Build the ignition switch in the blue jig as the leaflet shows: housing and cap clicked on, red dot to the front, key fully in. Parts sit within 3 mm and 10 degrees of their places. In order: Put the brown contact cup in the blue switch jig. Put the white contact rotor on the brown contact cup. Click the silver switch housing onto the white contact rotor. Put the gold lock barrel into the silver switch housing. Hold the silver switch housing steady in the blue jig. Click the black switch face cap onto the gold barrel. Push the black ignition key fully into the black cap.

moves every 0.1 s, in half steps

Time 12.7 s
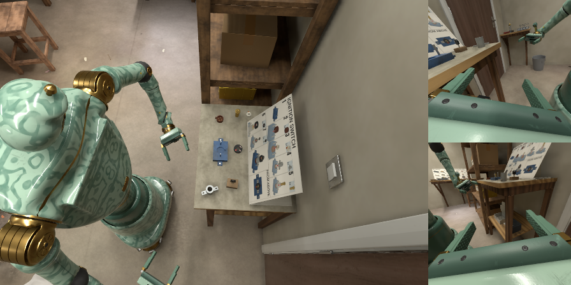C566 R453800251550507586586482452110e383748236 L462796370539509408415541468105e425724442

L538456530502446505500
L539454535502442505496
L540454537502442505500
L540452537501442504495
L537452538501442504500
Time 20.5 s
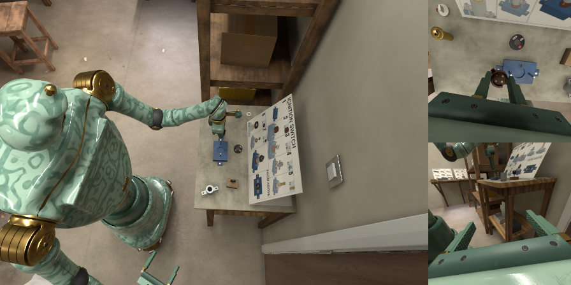C566 R453801251550507586586482452110e383748236 L516766384515599496475500403035e443744391

L498498463500556500500
L498498463500556500500
L498498463498556499500
L498500463498556499500
L496504463498550499500
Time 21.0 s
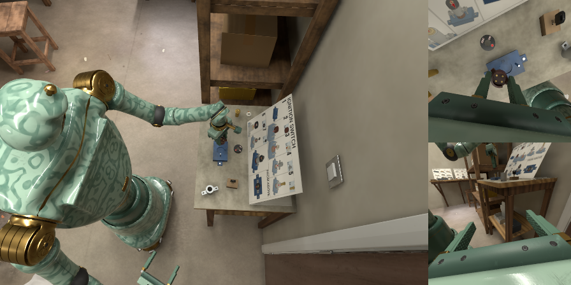C566 R453801251550507586586482452110e383748236 L515766373511599489430500429035e445742394

L498508463500542500500
L498512474500526500500
L498514489
L497510497
L498506499
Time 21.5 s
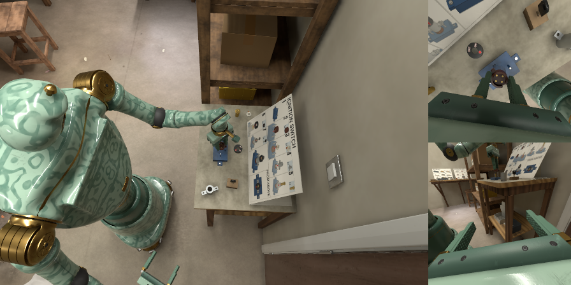C566 R453801251550507586586482452110e383748236 L514769369509599488419500441035e445743392

L500504500500500500500
hold
hold
L499498502
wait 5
L498506499
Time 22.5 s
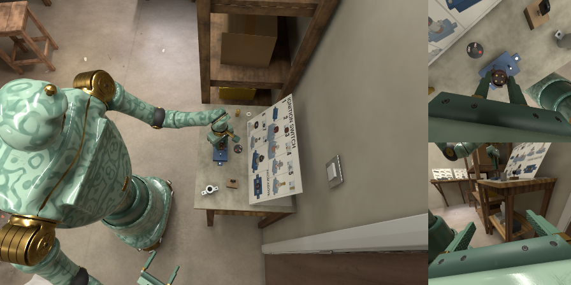C566 R453801251550507586586482452110e383748236 L514770369509599488419500441035e445743392

L497514497500502500500
L497522497
L498528499
L500528500
L500524500
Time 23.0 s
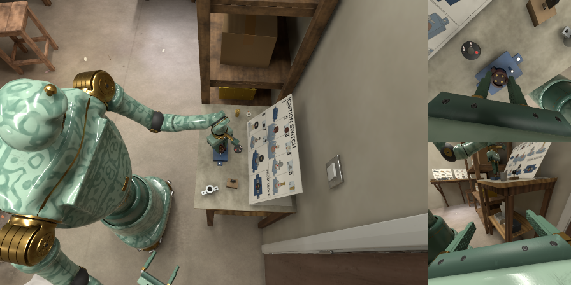C566 R453801251550507586586482452110e383748236 L514776369509599487419500442035e442744388

L498516499
L498510499
L500504500
hold
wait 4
L499500502
